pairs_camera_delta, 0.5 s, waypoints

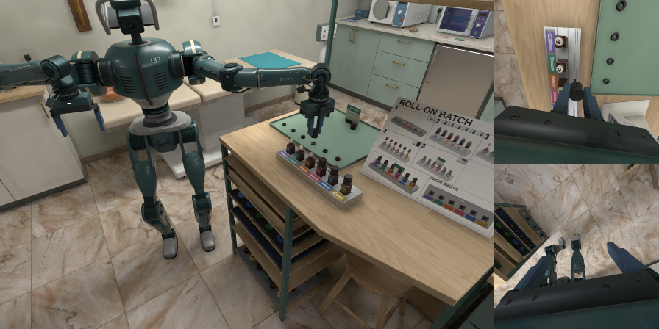R -554 -119 956, 4 80 60, -97 16 -16, 110. L 247 -124 1035, 4 80 60, 93 -25 26, 24. Base. Camera 685, -4 -80 -60

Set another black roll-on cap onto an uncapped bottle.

R: position x=+0 y=+0 z=+0 | L: position x=-13 y=+46 z=-29 rotation rx=-1.8 ry=-24.1 rz=-17.5 grip=-24 | base forward=+1 left=+0 turn_left=+0.0
